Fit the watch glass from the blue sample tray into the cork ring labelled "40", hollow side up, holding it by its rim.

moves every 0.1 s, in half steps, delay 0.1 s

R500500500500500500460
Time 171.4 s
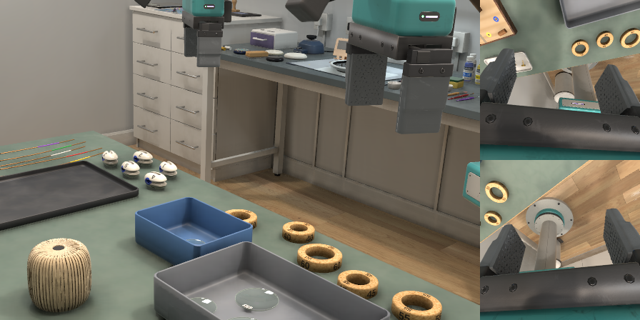C519 R488551534500600500473500596094 L540538395500600499473501596094

R500504491500498500500
R502508480500496500500
R504516459500492500500
R503526437500488500500
R504536420500486500500
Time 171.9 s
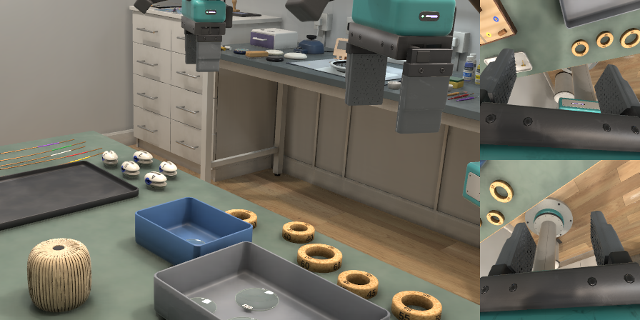C519 R488553527500600500468500595061 L540538395500600499473501596094

R507540412500482500500
R507542412500482500500
R506546408500482500500
R505548411498482501500
R506550413498482501500
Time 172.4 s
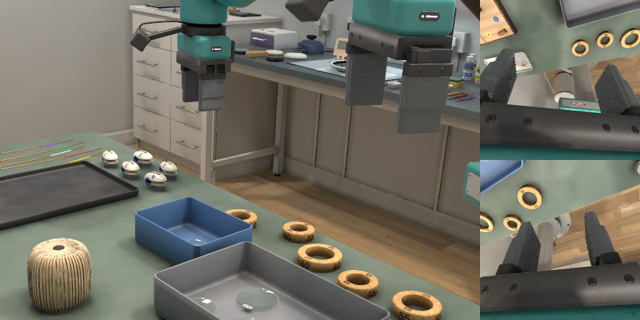C519 R490565503500600500453500588054 L540538395500600499473501596094

R507552416500482500500
R507556416500482500500
R504560420498482501500
R505562426498482501500
R505560437500484500500
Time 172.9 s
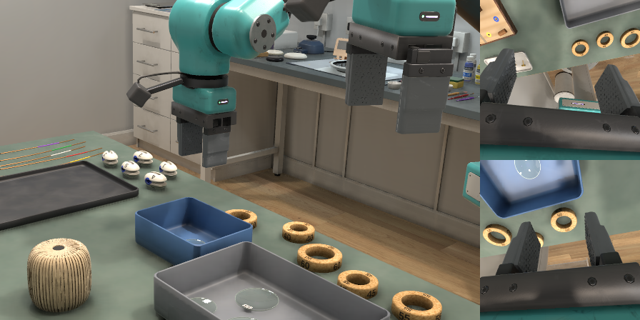C519 R491581480500600500439500579054 L540538395500600499473501596094

R504552448500488500500
R502540464500492500500
R502528480498494501500
R500516489
R500506496500498500500
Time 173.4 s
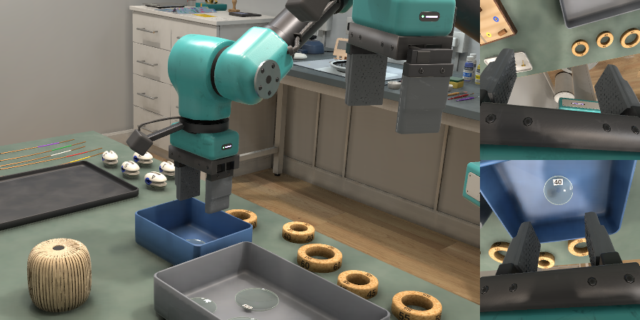C519 R492592470500600500432500573054 L540538395500600499473501596094

hold
hold
hold
R497508499
R492520497
R488536492500502500500
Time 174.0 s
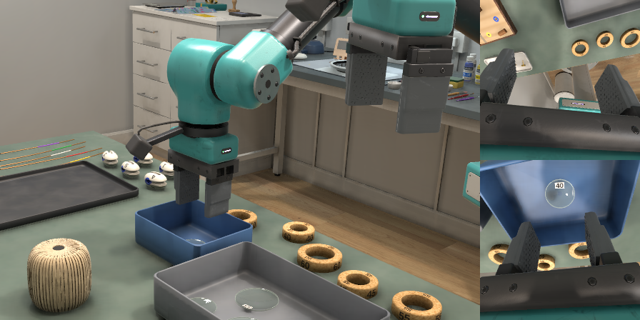C519 R492594469500600500431500572054 L540538395500600499473501596094

R488544492
R491544495
R495536498
R499526498
R500516500
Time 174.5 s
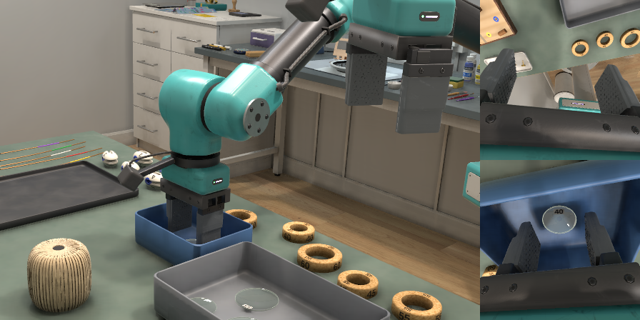C519 R490603467500600500432500573054 L540538395500600499473501596094

R500506500
hold
hold
R500504500
R500510500
R500510500
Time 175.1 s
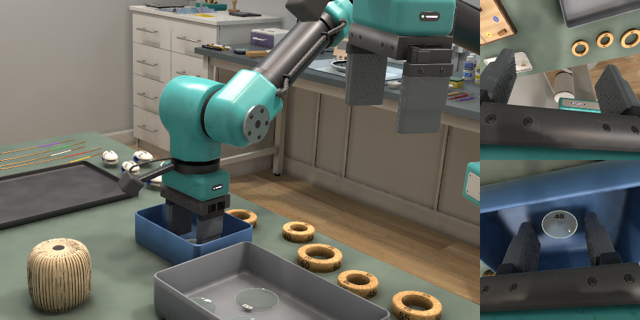C519 R490606467500600500432500573054 L540538395500600499473501596094

R500506500
R500504500
R500502500500500500497
hold
R500500500500500500497
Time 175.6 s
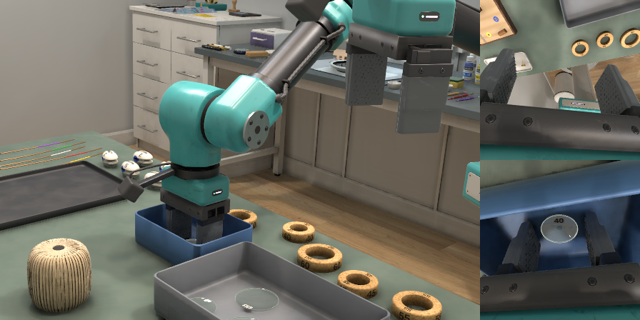C519 R490608467500600500432500573053 L540538395500600499473501596094

R500500500500500500497
R500500500500500500497
R500500500500500500497
R500500500500500500497
R500500500500500500497
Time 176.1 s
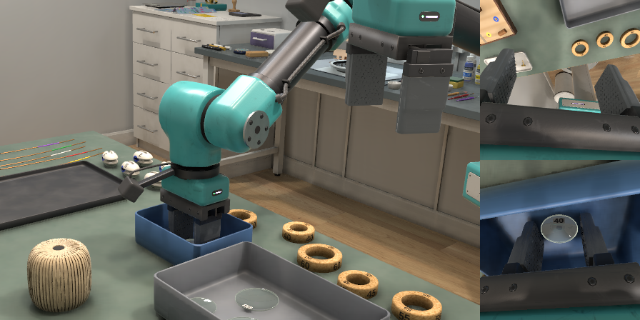C519 R490608467500600500432500573045 L540538395500600499473501596094

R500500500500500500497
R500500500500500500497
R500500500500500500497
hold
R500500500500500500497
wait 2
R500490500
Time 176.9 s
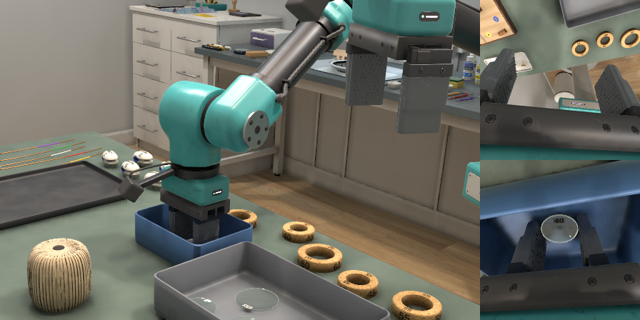C519 R490608467500600500432500573040 L540538395500600499473501596094

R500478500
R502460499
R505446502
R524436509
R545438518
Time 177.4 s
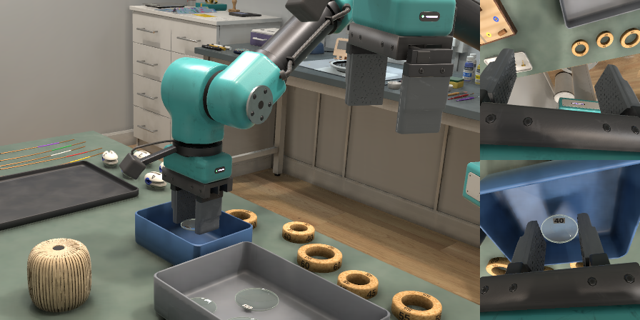C519 R491598468500600500432500573040 L540538395500600499473501596094

R566458526
R582482532
R588494536
R589500535
R589508533
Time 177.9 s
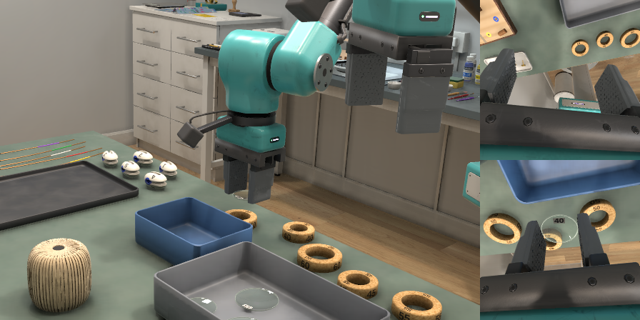C519 R511590476500600500432500573040 L540538395500600499473501596094

R583518531
R566530526
R547534519
R530530513
R517522508
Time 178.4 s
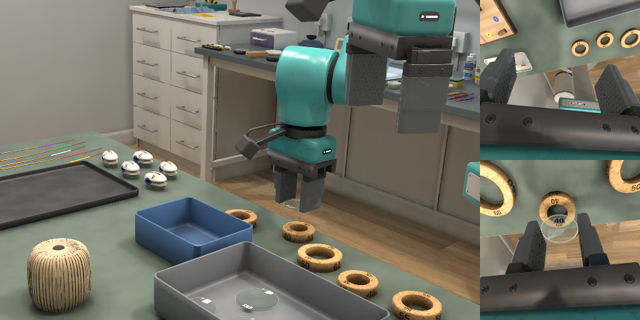C519 R528596482500600500432500573040 L540538395500600499473501596094

hold
R503502501
R500500500
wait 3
R499508498
R498514494
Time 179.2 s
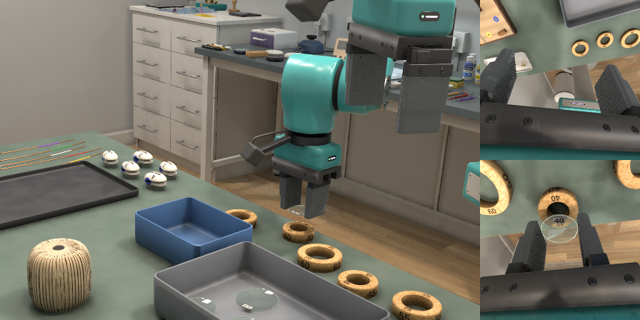C519 R530599483500600500432500573040 L540538395500600499473501596094

R496518495
R497520497
R499520498
R499514498
R500510500
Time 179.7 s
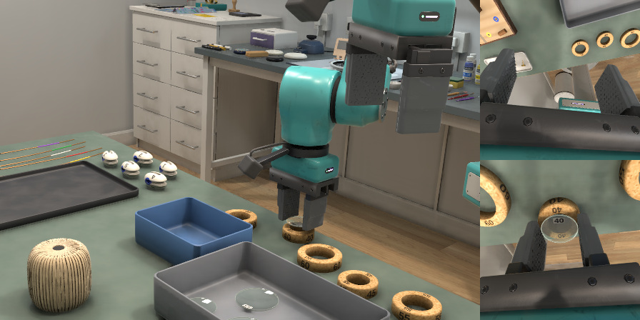C519 R530604482500600500432500573040 L540538395500600499473501596094

R500506500
hold
hold
R500500500500500500515
hold
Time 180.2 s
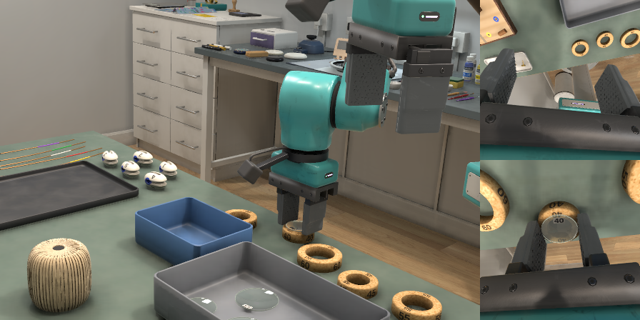C519 R530605482500600500432500573040 L540538395500600499473501596094

hold
hold
R500496500500500500540
R500490500
R501476502
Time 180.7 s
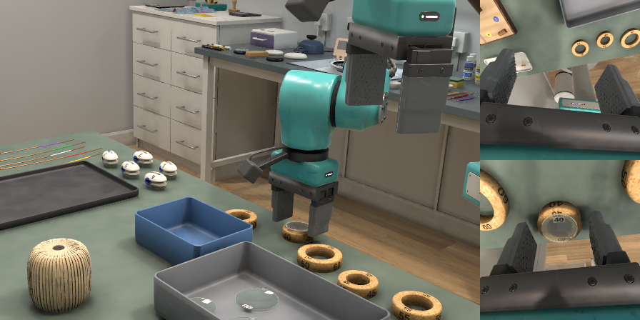C519 R530604482500600500432500573068 L540538395500600499473501596094

R501462502
R507448506
R515442513
R521442519
R525454522
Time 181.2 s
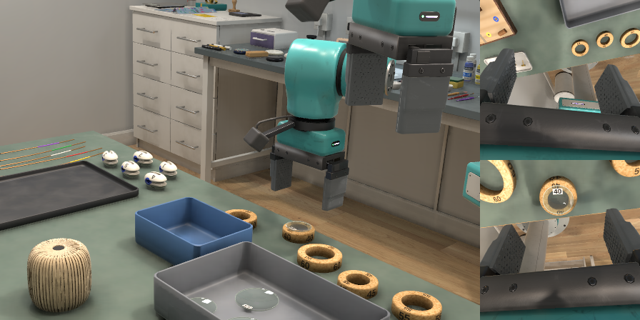C519 R532592485500600500432500573094 L540538395500600499473501596094

R521468519
R515480513
R508490508
hold
R500498500
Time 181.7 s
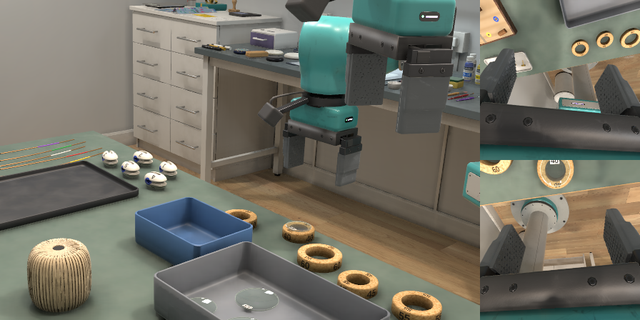C519 R536585488500600500432500573094 L540538395500600499473501596094

hold
hold
hold
hold
hold
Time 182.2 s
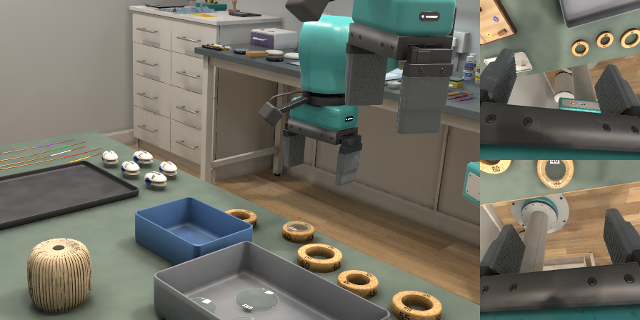C519 R536585488500600500432500573094 L540538395500600499473501596094

hold
hold
hold
hold
hold
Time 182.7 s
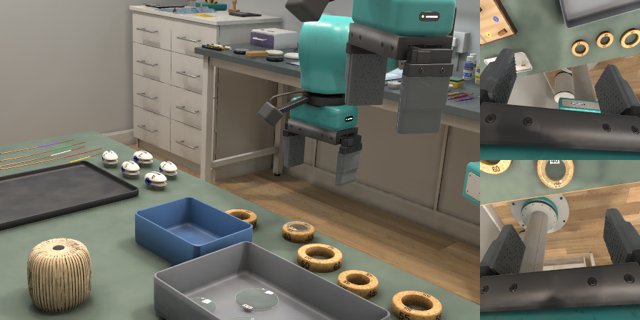C519 R536585488500600500432500573094 L540538395500600499473501596094

done
